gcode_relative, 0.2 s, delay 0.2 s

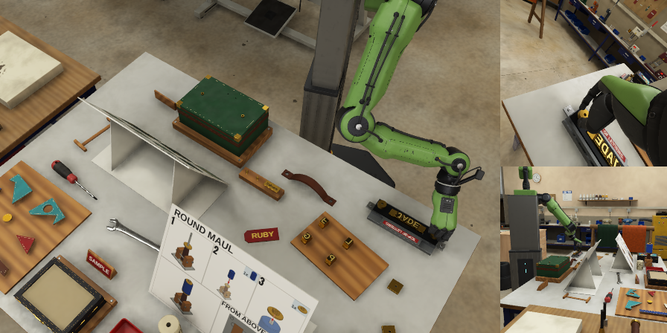R 310 -487 867, -2 -3 -100, 13 -99 3, 7, tips 11 31 123, 19 61 124, 7 45 63, -11 43 56. Base. Camera 14 -1294 2150, -18 56 -81, 96 29 -1

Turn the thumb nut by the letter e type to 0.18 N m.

G91 G1 X0.0 Y0.0 Z0.0 A0.2 B-0.5 C-1.7 S0.0
M100 (thumb) -5.0 -1.8 3.4
M100 (index) 1.0 -4.1 -1.4
